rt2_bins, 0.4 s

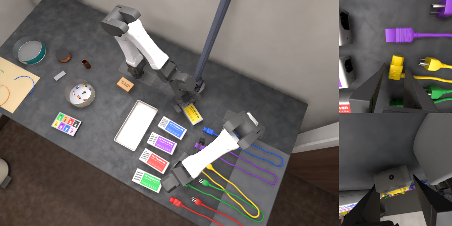R 111 15 20, 26 62 -74, -85 51 13, 75. L 327 149 20, -17 5 -98, 22 98 1, 45. Camera 431 87 962, -25 -13 -96, -46 89 0

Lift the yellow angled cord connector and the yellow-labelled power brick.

0 128 128 127 129 128 127 83 127 128 126 128 128 127 153
